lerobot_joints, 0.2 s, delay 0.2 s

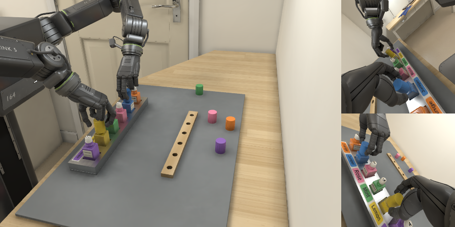R joints 134 42 -127 137 70 -52 80, 416 -91 98, -2 -1 -100, 93 37 -2, 33, tips 12 16 104, 20 62 106, 5 62 105, -8 35 49, -18 35 44. L joints 119 50 -117 119 122 -46 -32, 420 90 96, 0 2 -100, -7 100 2, 33, tips 13 -16 104, 20 -62 106, 4 -62 105, -9 -35 49, -18 -35 44. Torso joints 575. Base. Camera 786 -661 499, -25 83 -51, 96 27 -3
{"right_j1.pos": 133.5, "right_j2.pos": 41.9, "right_j3.pos": -126.7, "right_j4.pos": 136.9, "right_j5.pos": 69.9, "right_j6.pos": -51.9, "right_j7.pos": 79.7, "right_grip.pos": 41, "right_thumb_x.pos": 12.3, "right_thumb_y.pos": 16.2, "right_thumb_z.pos": 104.2, "right_index_x.pos": 19.6, "right_index_y.pos": 61.8, "right_index_z.pos": 105.7, "right_middle_x.pos": 5.3, "right_middle_y.pos": 62.5, "right_middle_z.pos": 104.9, "right_ring_x.pos": -8.4, "right_ring_y.pos": 35.0, "right_ring_z.pos": 49.1, "right_little_x.pos": -18.3, "right_little_y.pos": 34.7, "right_little_z.pos": 44.2, "left_j1.pos": 118.7, "left_j2.pos": 49.8, "left_j3.pos": -116.5, "left_j4.pos": 118.8, "left_j5.pos": 122.2, "left_j6.pos": -45.6, "left_j7.pos": -31.5, "left_grip.pos": 41, "left_thumb_x.pos": 12.8, "left_thumb_y.pos": -16.2, "left_thumb_z.pos": 104.4, "left_index_x.pos": 20.4, "left_index_y.pos": -62.4, "left_index_z.pos": 105.7, "left_middle_x.pos": 4.3, "left_middle_y.pos": -61.7, "left_middle_z.pos": 104.9, "left_ring_x.pos": -8.6, "left_ring_y.pos": -35.4, "left_ring_z.pos": 48.8, "left_little_x.pos": -18.5, "left_little_y.pos": -34.6, "left_little_z.pos": 44.2, "t1.pos": 575.1, "forward.pos": 0.0, "left.pos": 0.0, "turn_left.pos": 0.0}

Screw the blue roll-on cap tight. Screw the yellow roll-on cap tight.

{"right_j1.pos": 119.4, "right_j2.pos": 52.4, "right_j3.pos": -116.0, "right_j4.pos": 123.5, "right_j5.pos": 110.2, "right_j6.pos": -42.6, "right_j7.pos": -11.0, "right_grip.pos": 43, "right_thumb_x.pos": 12.3, "right_thumb_y.pos": 15.4, "right_thumb_z.pos": 104.3, "right_index_x.pos": 19.7, "right_index_y.pos": 62.5, "right_index_z.pos": 105.6, "right_middle_x.pos": 5.3, "right_middle_y.pos": 63.0, "right_middle_z.pos": 104.9, "right_ring_x.pos": -8.4, "right_ring_y.pos": 34.6, "right_ring_z.pos": 53.4, "right_little_x.pos": -18.1, "right_little_y.pos": 33.4, "right_little_z.pos": 48.8, "left_j1.pos": 132.1, "left_j2.pos": 45.7, "left_j3.pos": -127.1, "left_j4.pos": 135.0, "left_j5.pos": 73.6, "left_j6.pos": -43.9, "left_j7.pos": 60.9, "left_grip.pos": 43, "left_thumb_x.pos": 12.9, "left_thumb_y.pos": -15.4, "left_thumb_z.pos": 104.5, "left_index_x.pos": 20.4, "left_index_y.pos": -63.1, "left_index_z.pos": 105.7, "left_middle_x.pos": 4.8, "left_middle_y.pos": -63.2, "left_middle_z.pos": 104.9, "left_ring_x.pos": -8.5, "left_ring_y.pos": -33.6, "left_ring_z.pos": 54.6, "left_little_x.pos": -17.3, "left_little_y.pos": -31.9, "left_little_z.pos": 47.8, "t1.pos": 575.0, "forward.pos": 0.0, "left.pos": 0.0, "turn_left.pos": 0.0}
